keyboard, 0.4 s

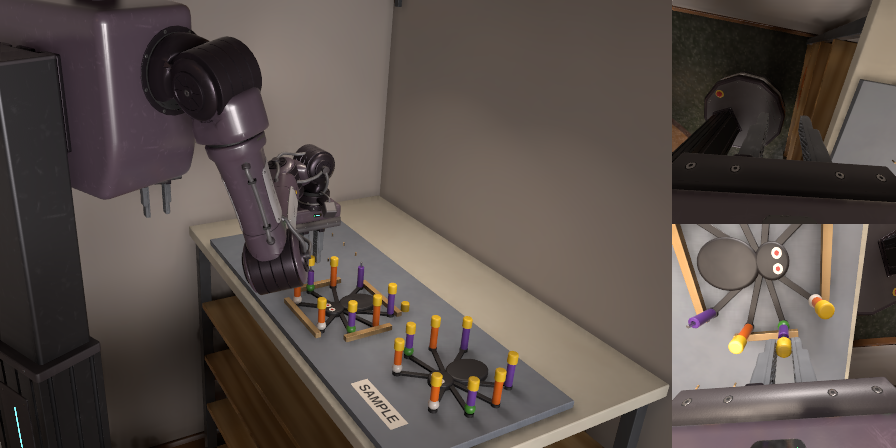R -26 645 1278, 0 100 0, -88 0 -48, 16. L -381 608 1416, 0 100 0, 84 0 54, 34. Base. Camera 745, 2 40 91, 100 -4 0

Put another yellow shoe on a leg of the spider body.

R> d1 f11 s1 x16
